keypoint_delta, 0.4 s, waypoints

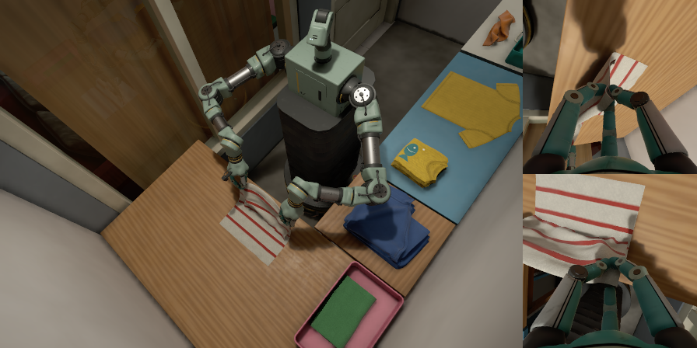R -299 1285 611, -2 92 -39, -51 33 79, 0, tips 0 -6 148, 6 2 149, -9 6 148. L -99 1286 430, -28 94 -20, 27 -12 -96, 0, tips 0 4 148, 9 -8 147, -5 -4 148. Base. Camera 2204, -14 88 45, 99 16 0

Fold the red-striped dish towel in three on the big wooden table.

R476475473540494482496520559t500530479i462479463m537479467 L475474473531507480509509564t500470478i466523469m534521466 B500500500
